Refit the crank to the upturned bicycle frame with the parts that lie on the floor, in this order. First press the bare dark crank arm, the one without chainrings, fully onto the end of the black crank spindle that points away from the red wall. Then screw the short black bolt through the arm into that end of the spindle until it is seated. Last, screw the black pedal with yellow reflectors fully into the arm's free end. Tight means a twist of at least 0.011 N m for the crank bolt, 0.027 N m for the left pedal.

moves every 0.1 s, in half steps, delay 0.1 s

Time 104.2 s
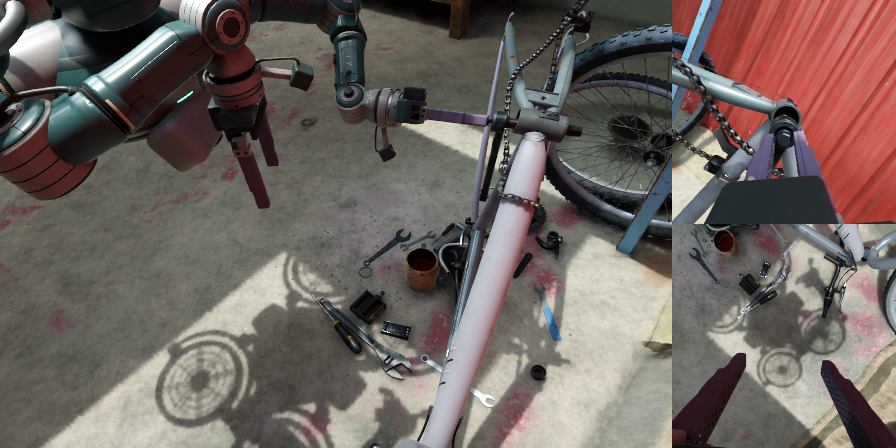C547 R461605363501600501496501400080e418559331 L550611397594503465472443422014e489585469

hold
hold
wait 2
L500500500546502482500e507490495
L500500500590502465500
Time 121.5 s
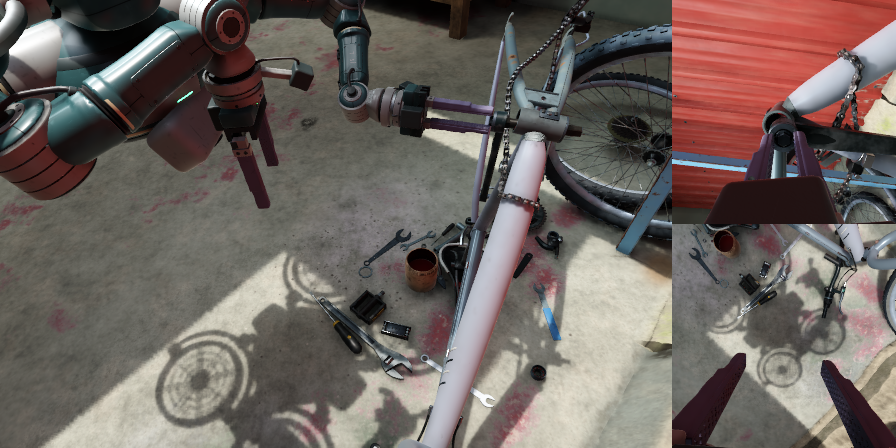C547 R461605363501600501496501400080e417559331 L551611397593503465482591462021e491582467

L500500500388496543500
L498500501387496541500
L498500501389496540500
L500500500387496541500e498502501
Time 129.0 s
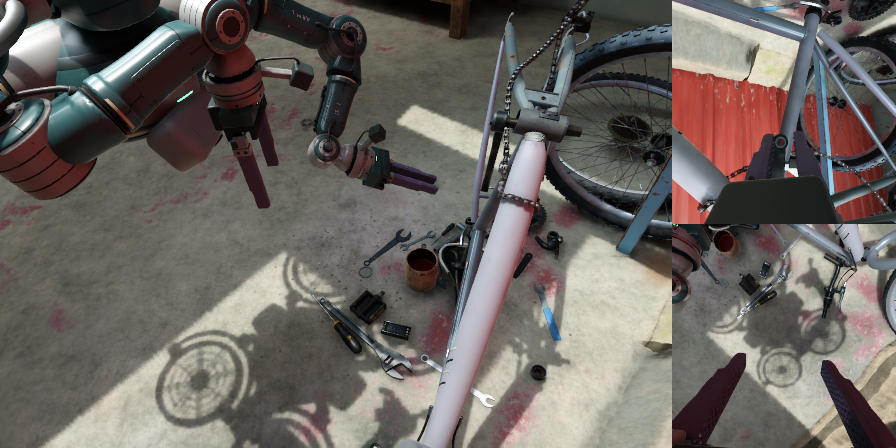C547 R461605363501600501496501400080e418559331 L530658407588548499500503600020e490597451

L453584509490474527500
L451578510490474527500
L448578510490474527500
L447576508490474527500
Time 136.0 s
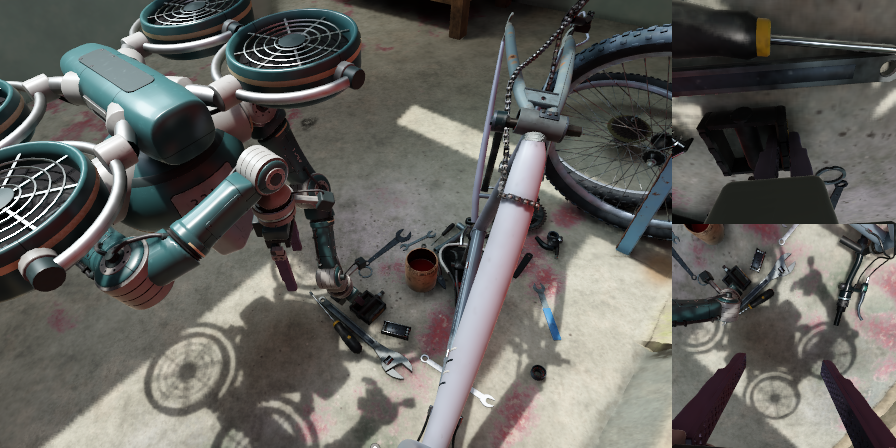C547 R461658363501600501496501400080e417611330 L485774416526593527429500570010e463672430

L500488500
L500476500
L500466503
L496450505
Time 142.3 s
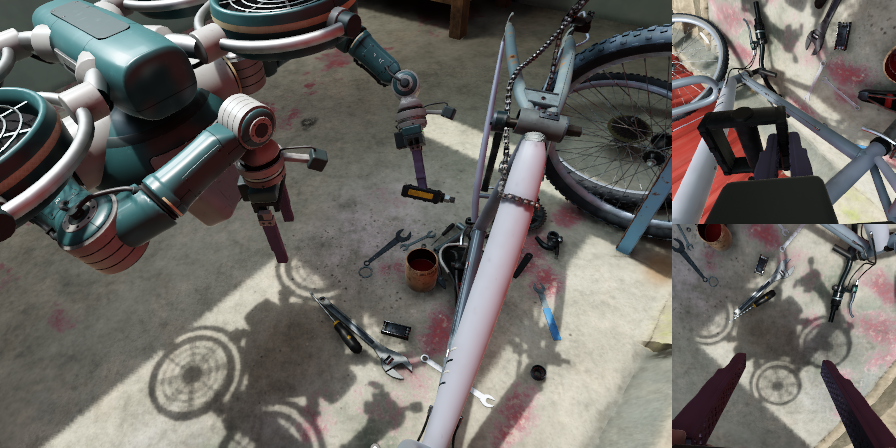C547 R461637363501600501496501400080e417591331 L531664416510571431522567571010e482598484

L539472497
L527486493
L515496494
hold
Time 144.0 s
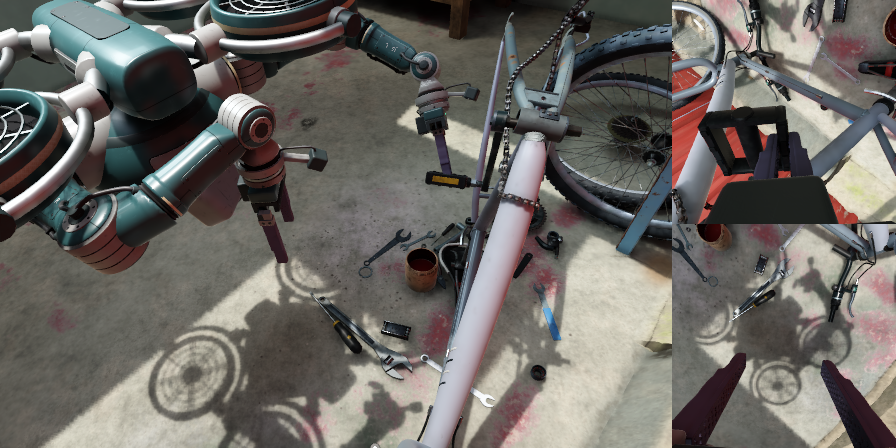C547 R461637363501600501496501400080e417590331 L541659414513572432525564572010e486598479

L504502499502500499500
hold
hold
hold
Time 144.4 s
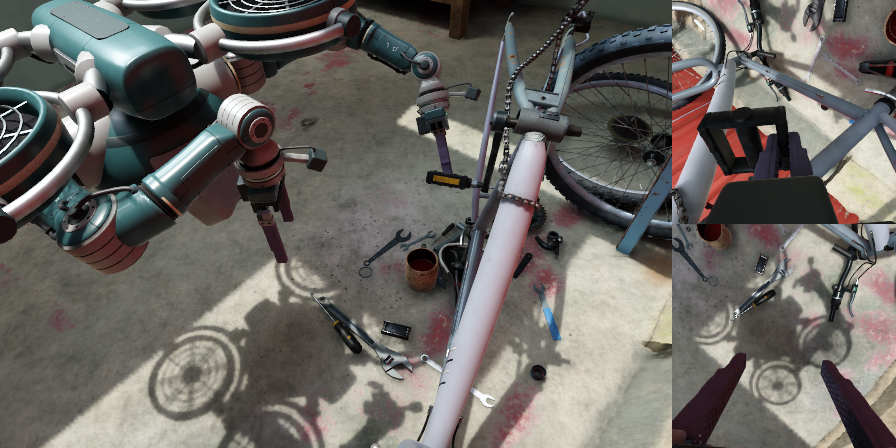C547 R461637363501600501496501400080e417590331 L541659414513572432525564573010e486598479

L501502494500500500500
L498504487498500501500
L495504476497500502500
L493506473496498501500
L493506473496498501500
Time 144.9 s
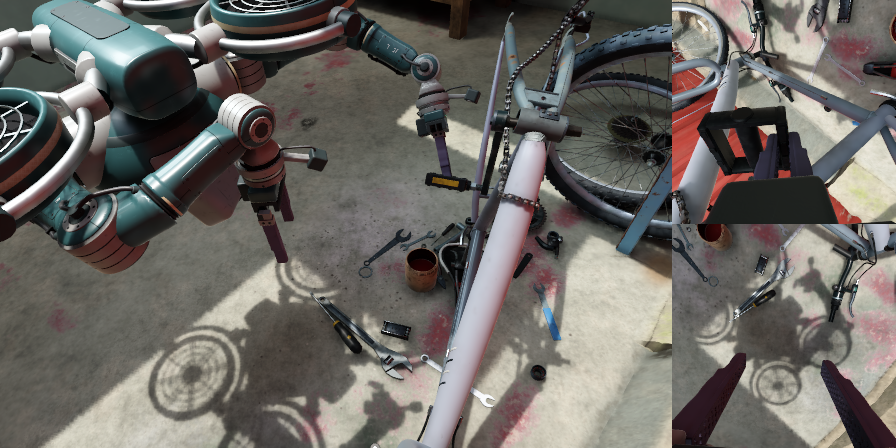C547 R461637363501600501496501400080e417590331 L540659411512571430525566571010e487598478

L497506478497498502511
L500504486
L501504492
hold
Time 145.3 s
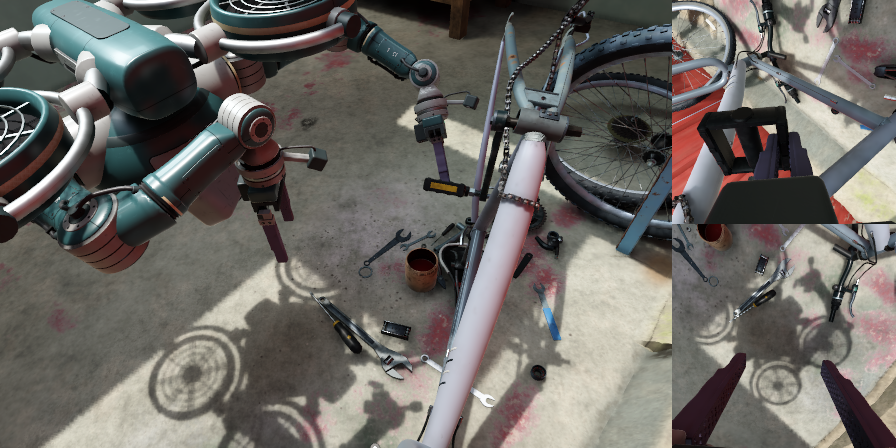C547 R461637364501600501496501400080e417590331 L539659408512569429524568570010e487598478

hold
hold
hold
hold
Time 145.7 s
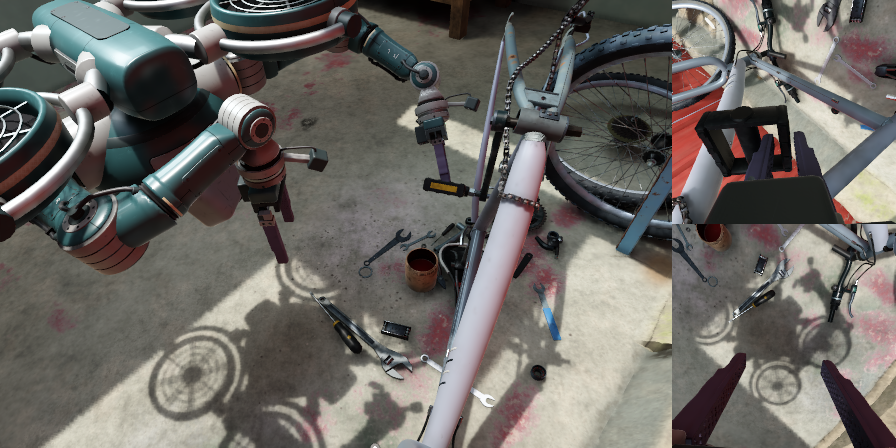C547 R461637363501600501496501400080e417590331 L539660407512569429523568570021e488598477

hold
hold
R495500496 L499494506
R487502495 L498488514
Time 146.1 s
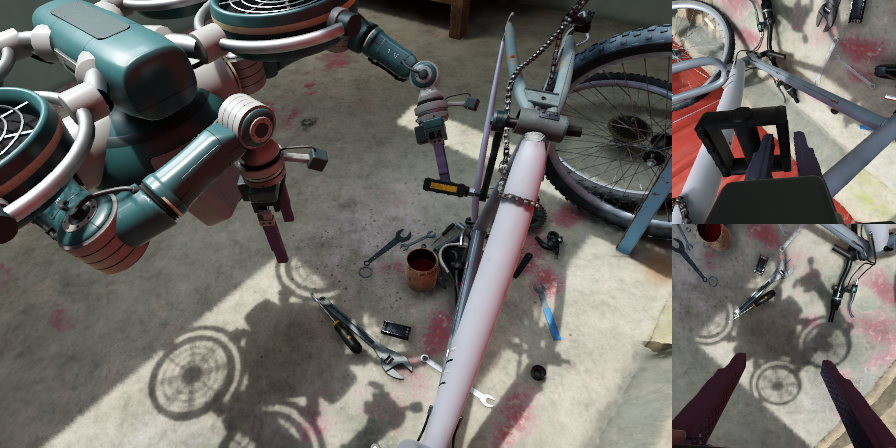C547 R461637363501600501496501400080e417591330 L539660407512569429523568570021e487598478

R476504490 L495478523
R466504487 L492470530
R458504483e467498467 L489468537502504499500
R453506479 L483472539502508499500
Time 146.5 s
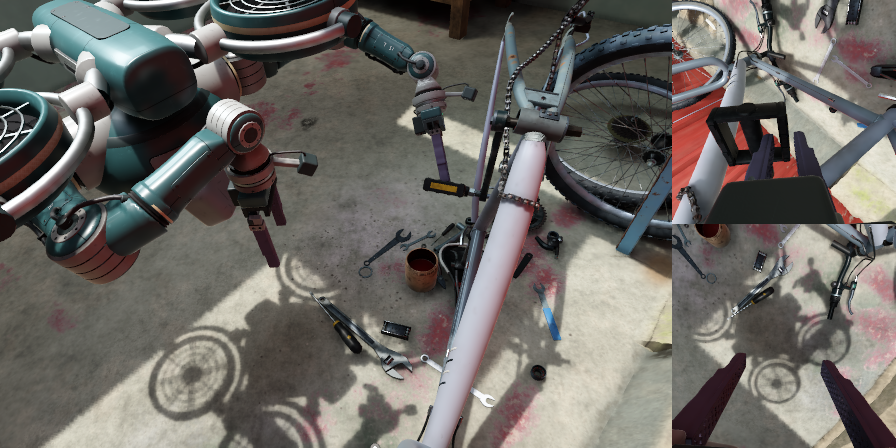C547 R456638361501600501496501400080e412591325 L538654413512570429524567570021e483598482

R451506479 L471484538504514499500
R452506480 L461496538508522497500
R456506480 L451508535510530497500
R461504483 L444516532513536498500
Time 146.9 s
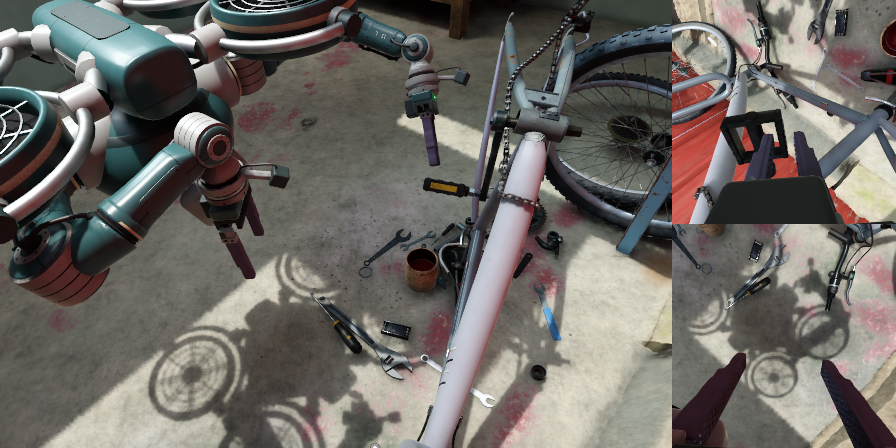C547 R446639356502600501496501400080e404592318 L531652421505572431533564569021e479597486

R472504488 L442518529513538498500
R483502493 L443516526512538499500
R492502496 L446512524510538500500
L451510520510538500500
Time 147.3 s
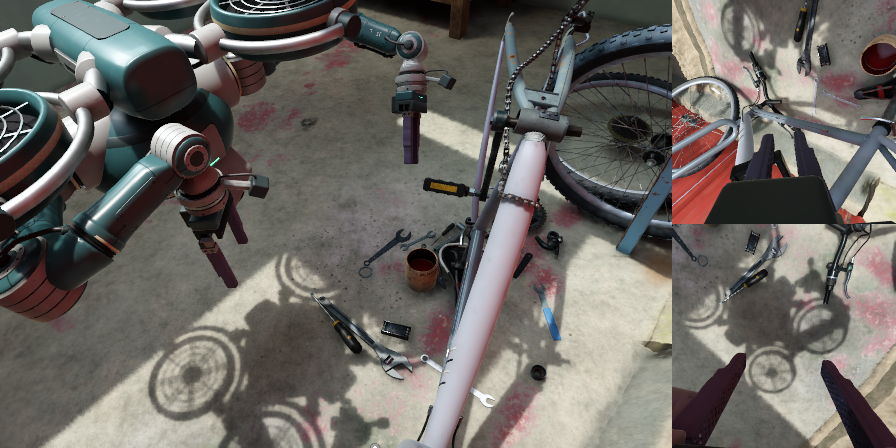C547 R440640354501600501496501400080e401593316 L519655427488578439552557563021e477597488

L454508515510540500500
L457506511511540502500
L460506506511538502500
L465504503510538503500
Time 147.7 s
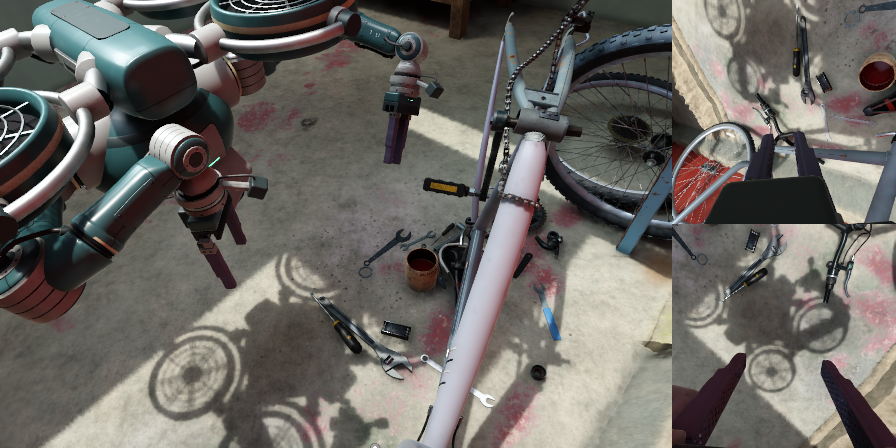C547 R440640354501600501496501400080e401593316 L510657430472582450569553550021e479597486

L470504499510538503500
L474504494511538502516
L476504490510538500500
L479502488510538500531
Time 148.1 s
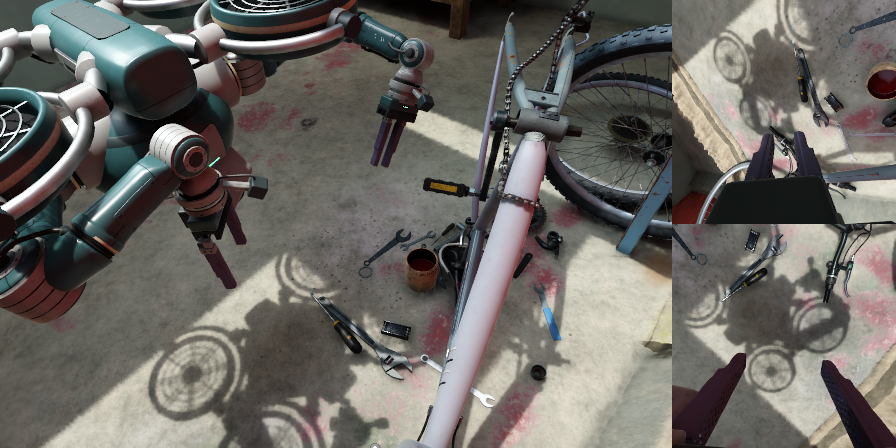C547 R440640354501600501496501400080e401593316 L503657430460585466580551533022e484597482

L481502484511538502500
L485504479511538502519
L486504473510538500500
L485506469509538499500
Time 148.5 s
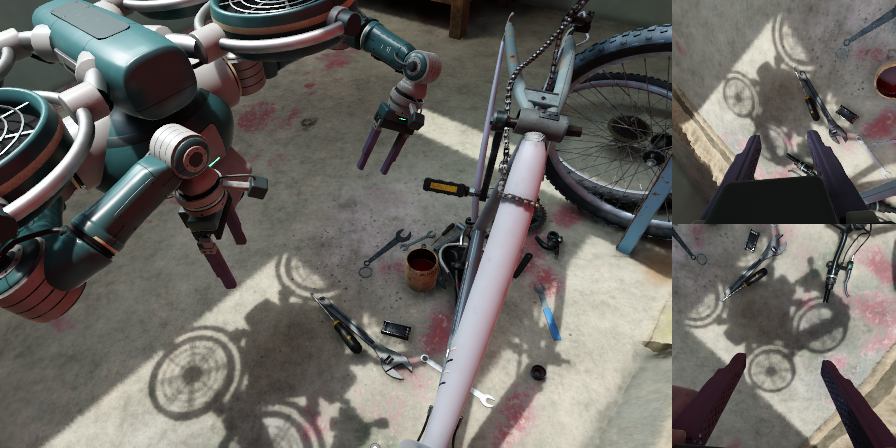C547 R440640354501600501496501400080e401593316 L500658426452587485586550514055e491598473

L486506466509538499500e534498444
L486508463510538500500e531496441
L488508459507538500500
L487510458506538498500
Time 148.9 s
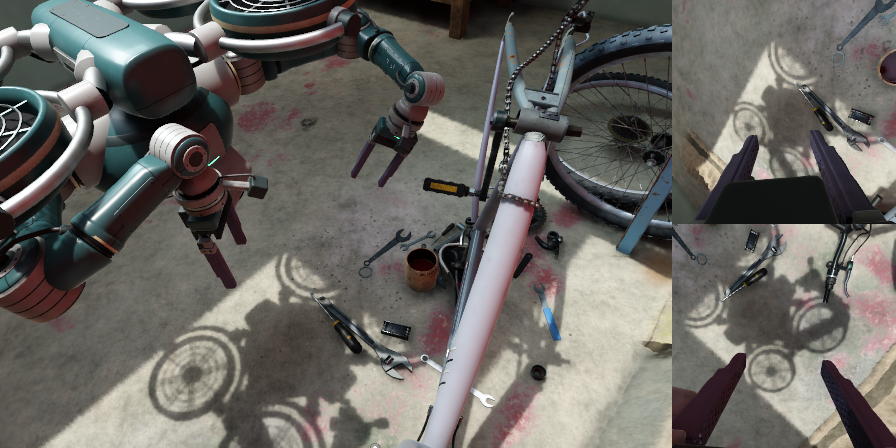C547 R440640354501600501496501400080e401593316 L497660419451587505587549492055e497597460

R500498500 L485510454505538497500
L484512453505538497500
L484512453503538498500
L485512454503538498500
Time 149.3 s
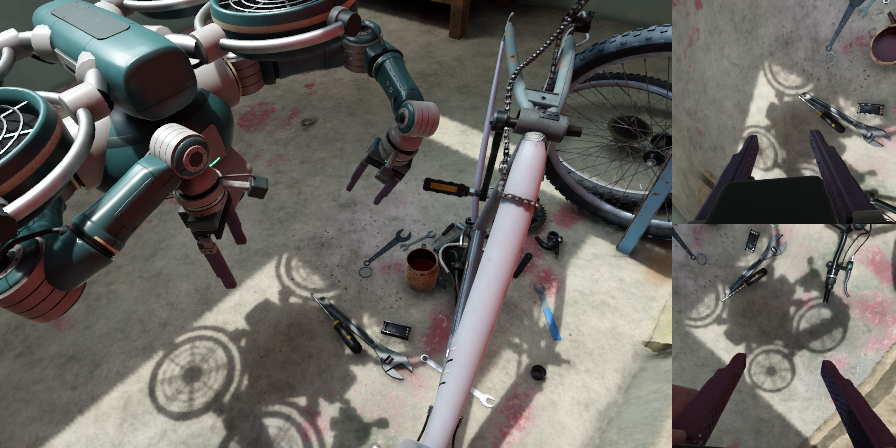C547 R440640354501600501496501400080e401593316 L493662409457587522582548470055e501598445

L488512455502538496500
L488512455504540495500
L491512457503540493500
L497512458503538493500
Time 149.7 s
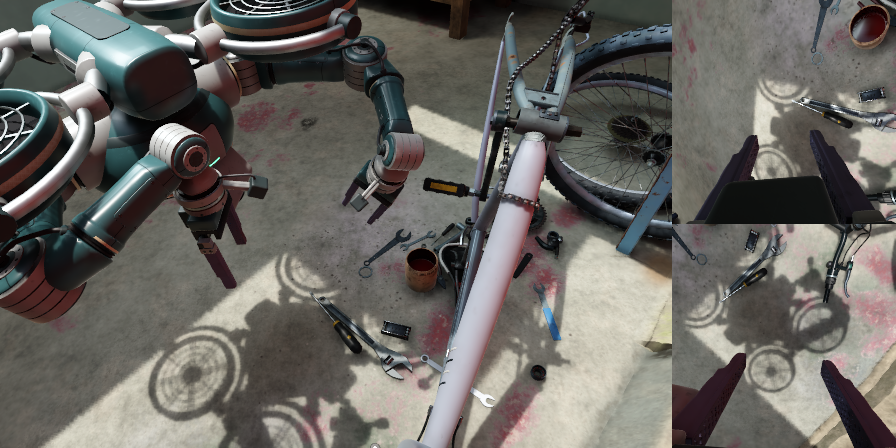C547 R440640354501600501496501400080e401593316 L491664400468588536572547449055e500600430

L504510465503538493500
L511506470504538492500
L520504473505538489500
L527500476505536489500
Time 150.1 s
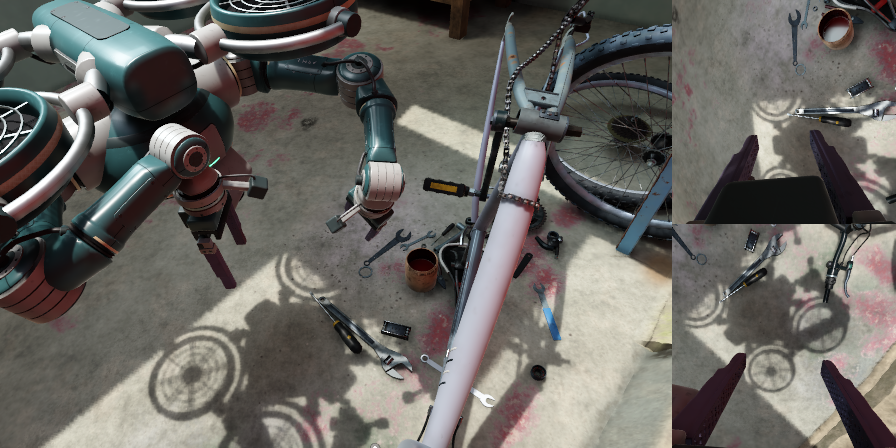C547 R440640354501600501496501400080e401593316 L492666392484588545558546432055e497600418

L538496481506536488500
L546490485510536486500e481480457
L555482491512536486500e482472464
L564476494514534485500e484480470
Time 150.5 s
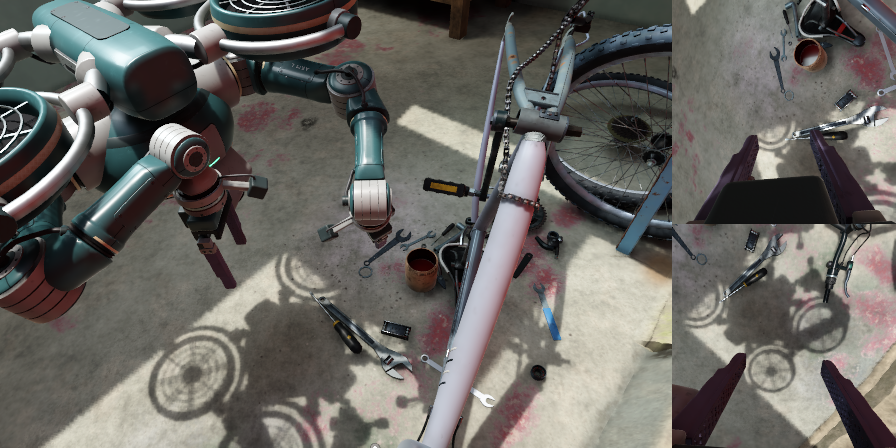C547 R440640354501600501496501400080e401593316 L500665389504585552542546422055e493597410

L573466499516532484500e487486478
L577458504517532483500e489482481
L582448508520530483500e490480485
L584438511522528482500e494486487
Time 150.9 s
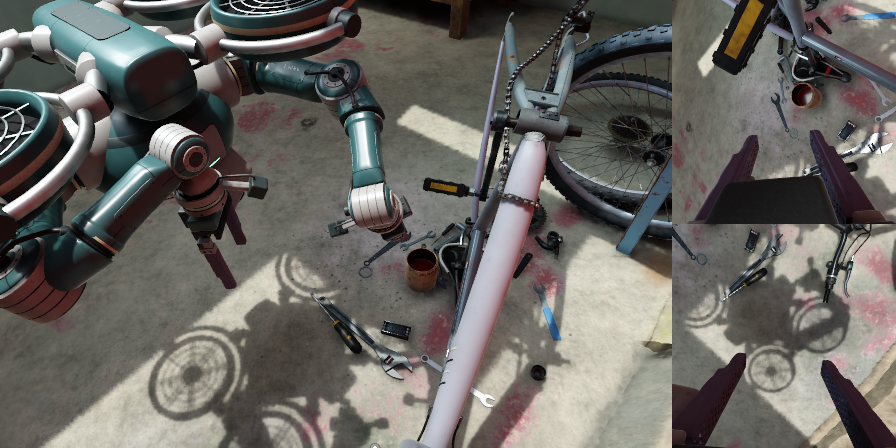C547 R440640354501600501496501400080e401593316 L515657389526577558529551419055e490593405

L584436514523522484500e494492495
L578442516521518485500e498502497
L568462516516514488500
L555486515510510493500
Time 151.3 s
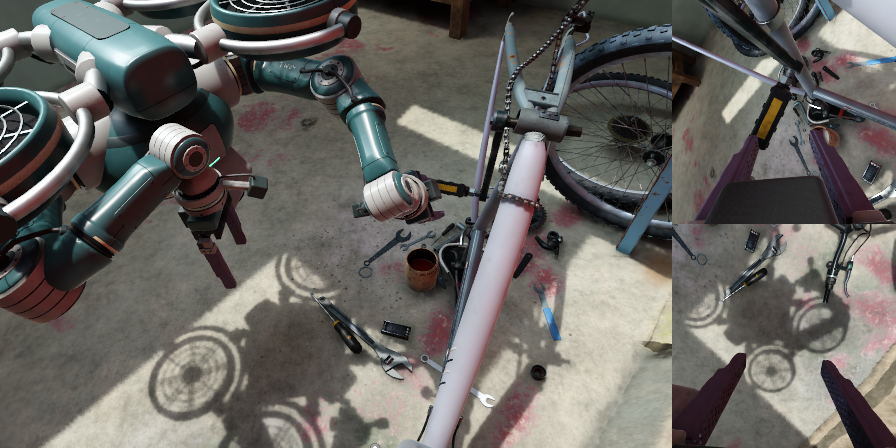C547 R440640354501600501496501400080e401593316 L532645392543564564523561424055e490593405

L538500512
L522506507502502496500
L510506500500500497500
hold
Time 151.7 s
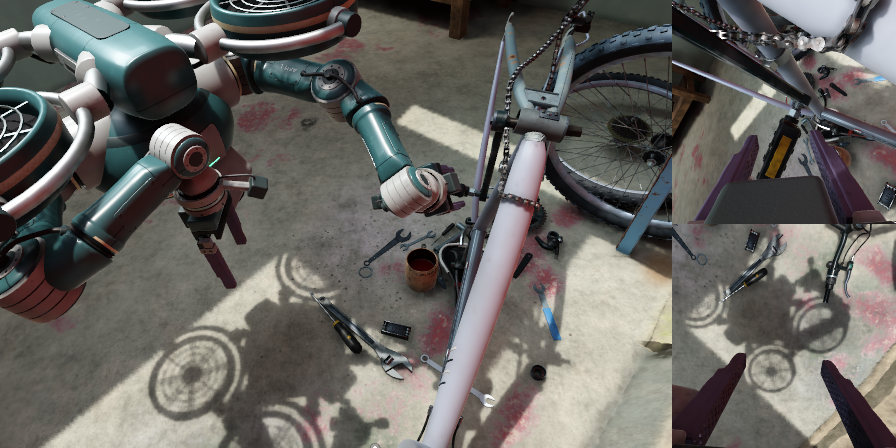C547 R440640354501600501496501400080e401593316 L540645394547561564522563425055e489595404

L500500500
hold
hold
L508512511
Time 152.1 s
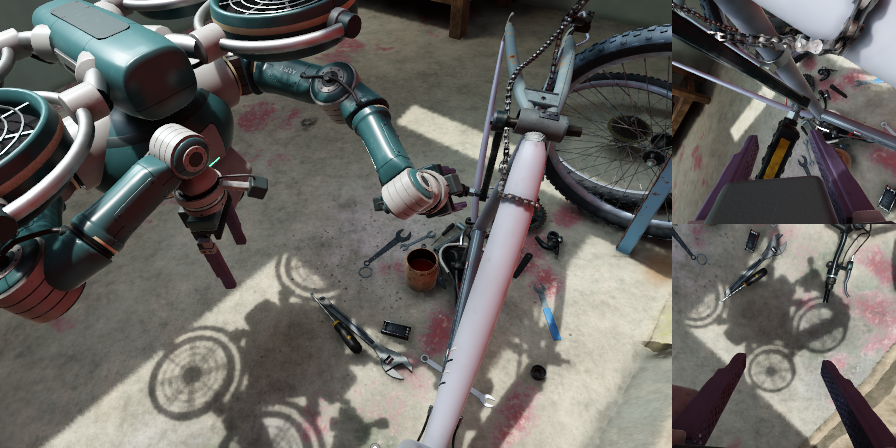C547 R440640354501600501496501400080e401593316 L540645394547561564522562425055e489595404

L515524521
L518528529
L519528530
L527536537
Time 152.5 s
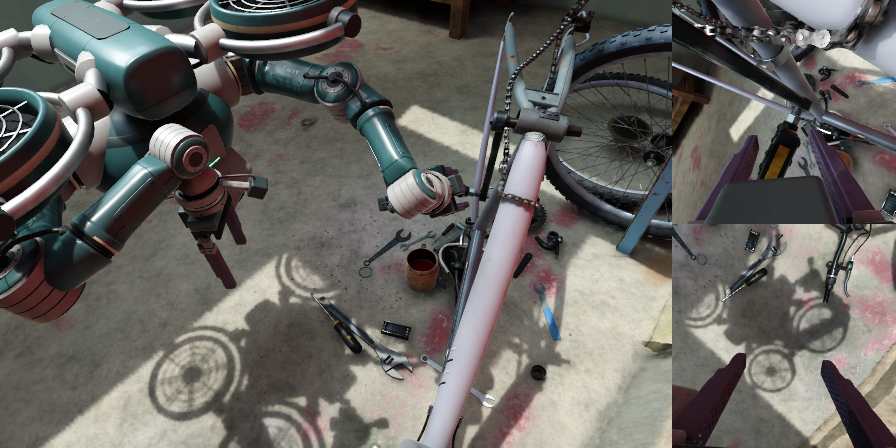C547 R440640354501600501496501400080e401593316 L543649398546561564522562425055e492597408

L535546549
L538550554
L536544551
L525520539
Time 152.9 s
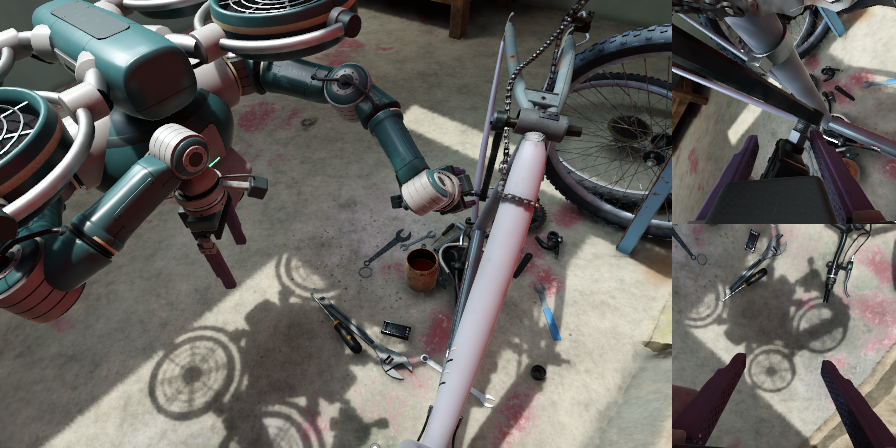C547 R440640354501600501496501400080e401593316 L550658408546561565522563425055e495602413

L511496519
L499482498
L491478484
L487478478
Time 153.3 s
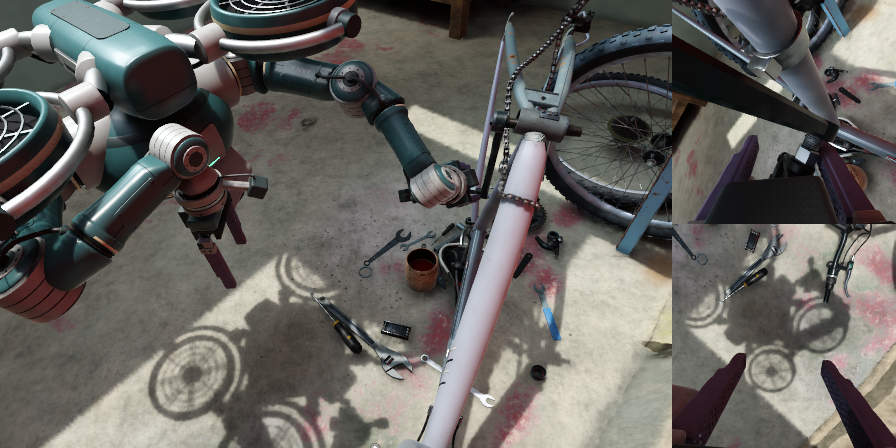C547 R440640354501600501496501400080e401593316 L552658411547561564522562425055e496600415

L484478477
L484480477
L485480479
L485480479
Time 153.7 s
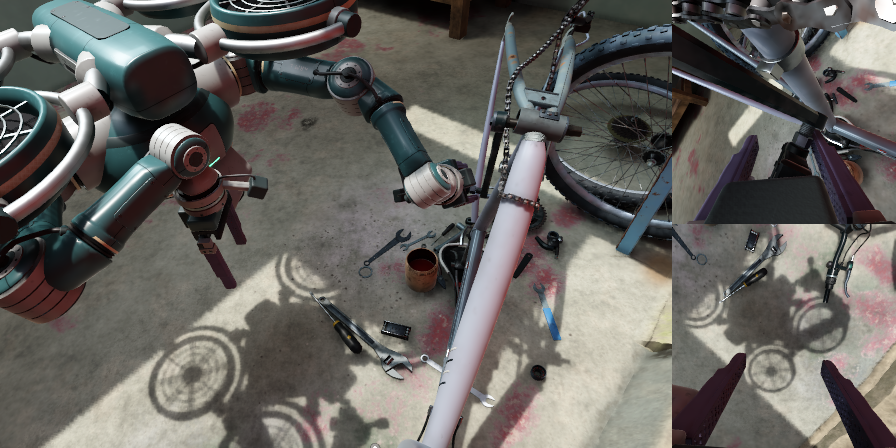C547 R440640354501600501496501400080e401593316 L548654406547561564522562425055e495597413

L485482479
L489496481
L495510489
L509528509
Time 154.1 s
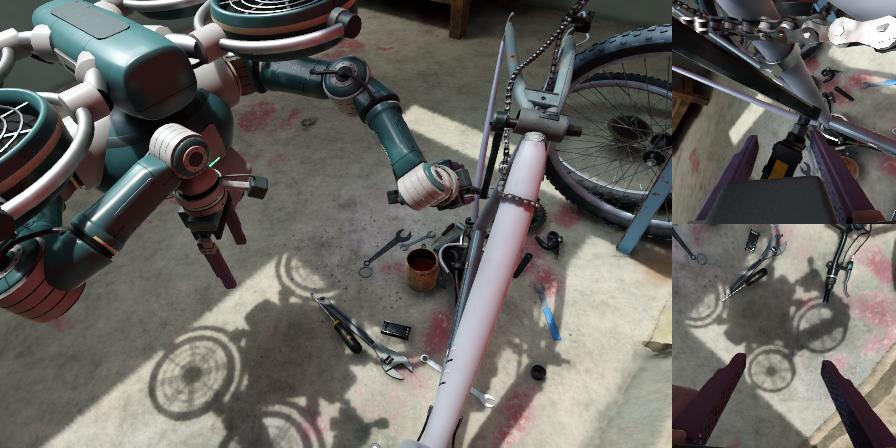C547 R440640354501600501496501400080e401593316 L546651402547561564522562425055e493597410

L522536531
L531540544
L531536544
L522516531
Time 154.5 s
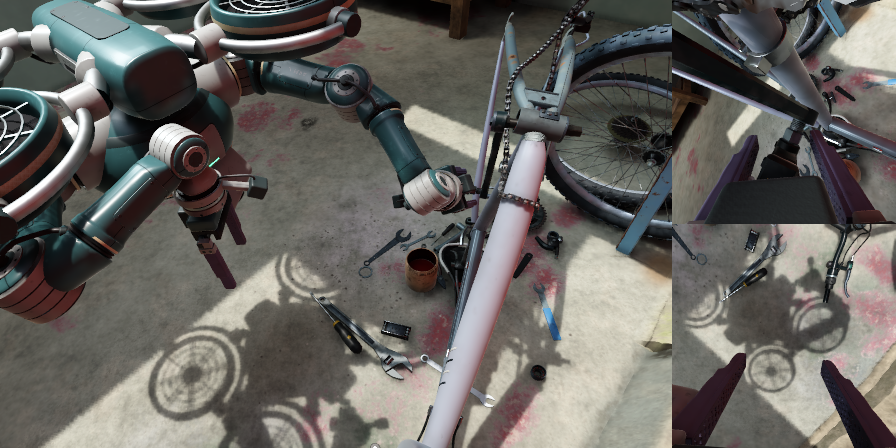C547 R440640354501600501496501400080e401593316 L550659409546561565522562425055e495602414

L509494516
L498482497
L490480485
L485478479
